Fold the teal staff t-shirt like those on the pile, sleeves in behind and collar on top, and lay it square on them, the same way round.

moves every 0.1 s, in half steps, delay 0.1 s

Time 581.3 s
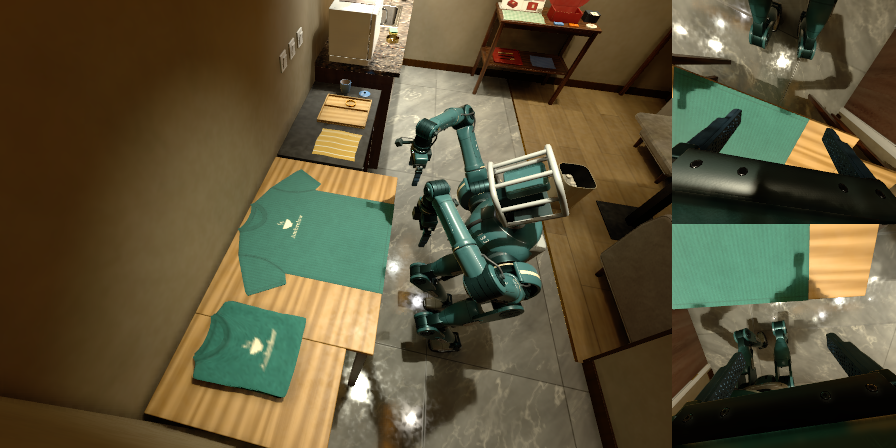C553 R584716476501600500505500600110e635682526 L580722408499600501495501400110e601680336

hold
R492490499499500504500 L492490497499500504500
R478476499501500510500 L479474491501500510500
R466464499502500516500 L468458486502500516500
R460456499501500520500 L460448482501500520500
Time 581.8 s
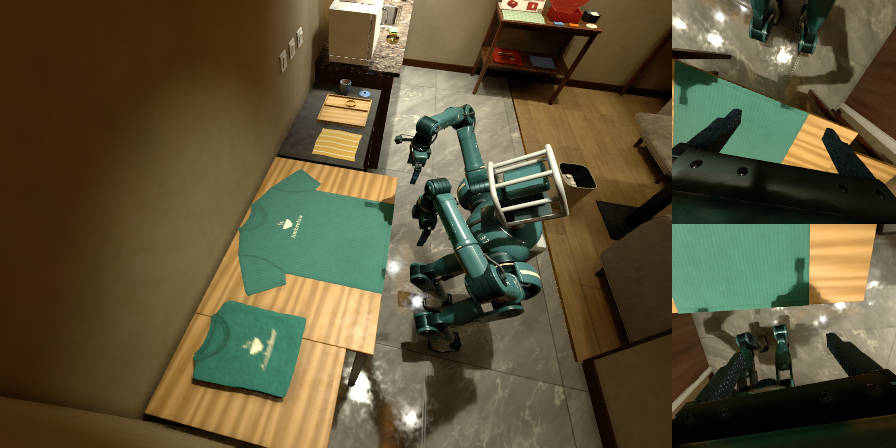C553 R580712475494600500505500600110e635680524 L575716406492600501495501400110e602678335

R454448500501500524500 L454440482501500522500
R448442499500500526500e499480478 L448434479501500524500e520482501
R444440498502500527500e500478474 L445430476500500526500e522482501
R446438499502500529500e497480475 L445430476500500526500e518484502
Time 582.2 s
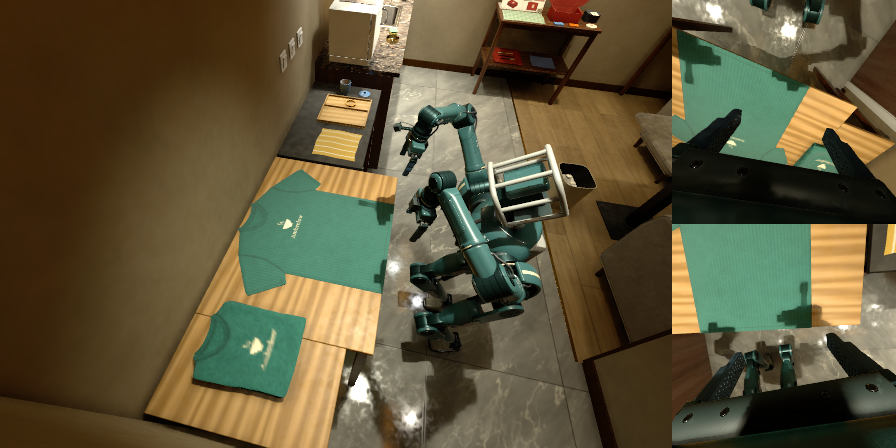C553 R569700475476597501505500600110e634676519 L565702401475597502495500400110e606675335

R448440499502500527500 L448432479500500526500
R452444500501500524500 L452436481501500524500
R456452498501500522500 L458444484501500520500
R464460499502500518500 L465454487502500518500
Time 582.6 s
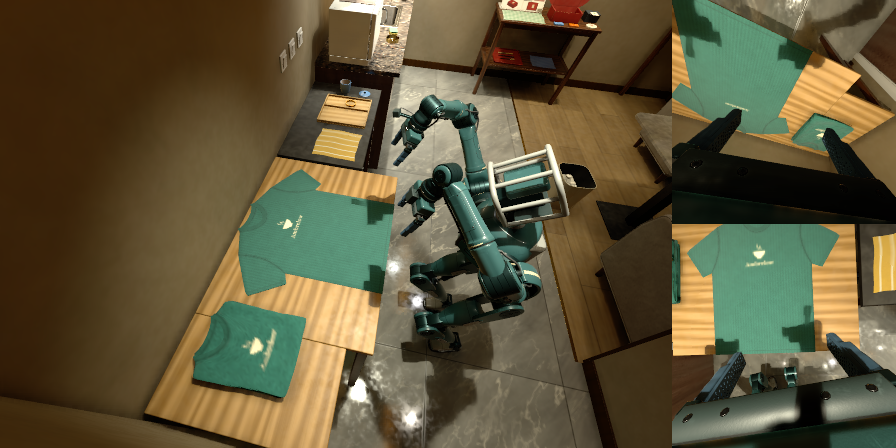C553 R558687475458591502506500600110e632674515 L554688396458591502495500400110e609673336

R476474499500500512500 L477470491500500512500
L490488497499500506500
R498498502 L498498500
hold
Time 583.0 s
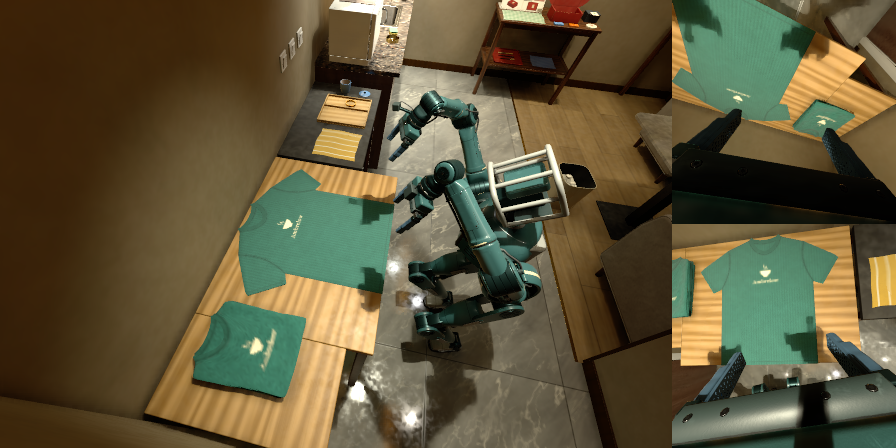C553 R555684475454589502506500600110e632673513 L551684395453588502495500400110e609672336

hold
B500498502
B501494506
B502489512
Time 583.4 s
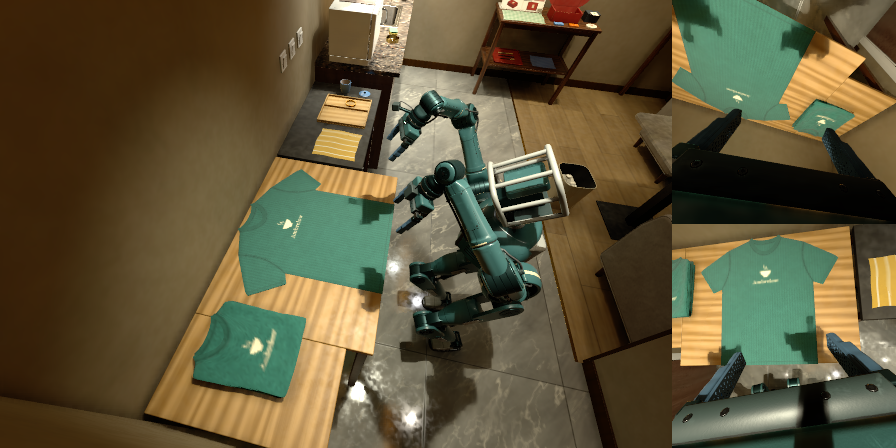C553 R554684475453589502504500600110e631673514 L551684395453588502496500400110e610672337

B503484518
B503478523
B504474528
B505470532
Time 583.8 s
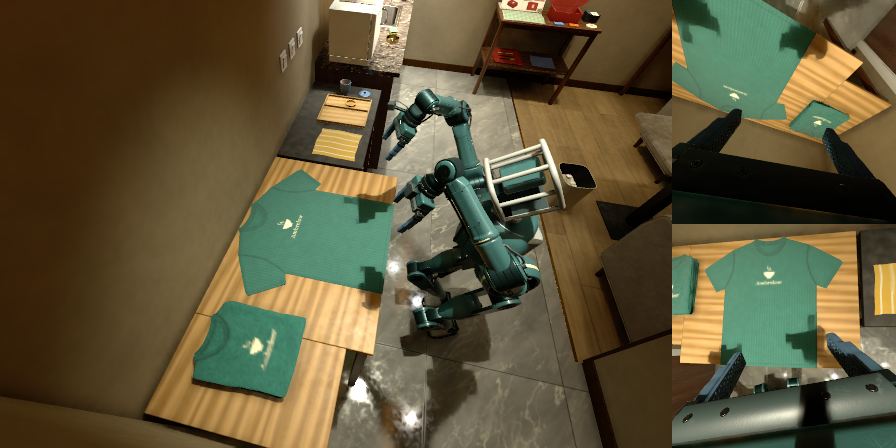C553 R549684477454589498497500600110e623673520 L552684397453588498504500400110e614672342

B506468535
B506466537
B506465539
B506464539
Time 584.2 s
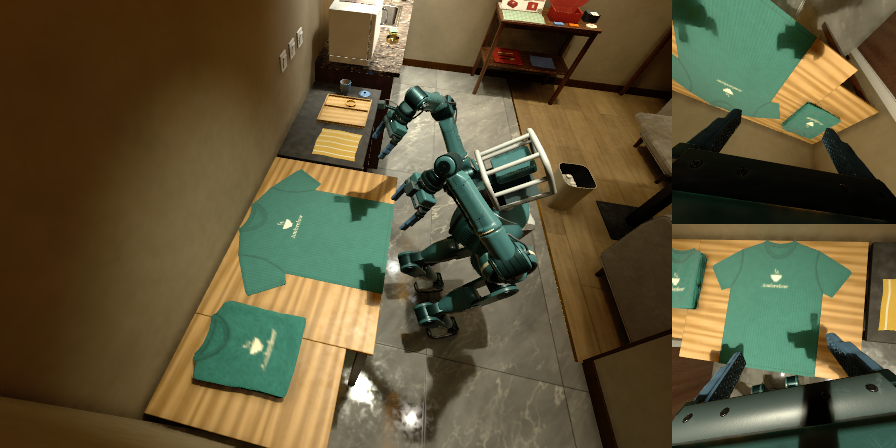C553 R541684478454589494487500599110e609673529 L552684398453588493514500401110e620672351

B506465538
B506467536
B506470533
B505473529
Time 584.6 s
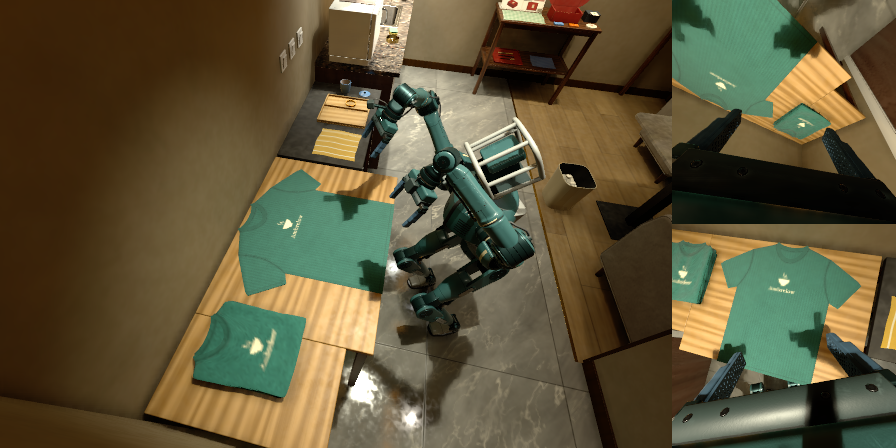C553 R532684478455589488475500597110e595673537 L553684401455588488526500403110e625672361

B504477525
B503482521
B502487515
B501492508
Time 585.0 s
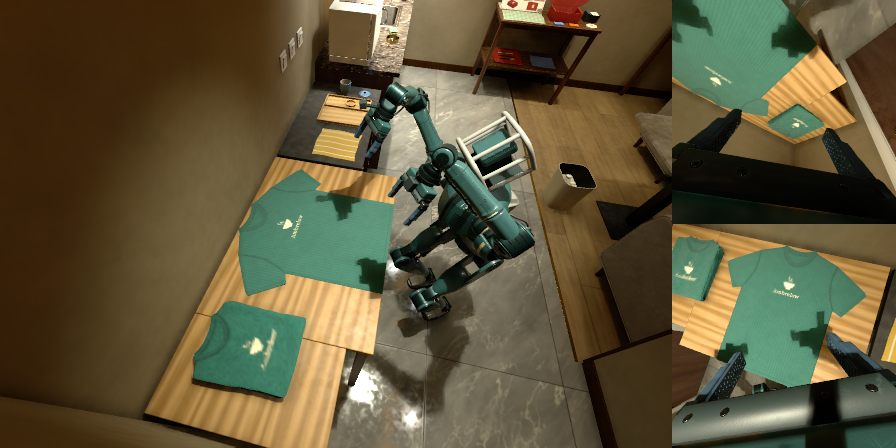C553 R528684478456589486470500595110e586673540 L553684401455588485531500405110e628672367

hold
B500499501
B500499502
B500498503
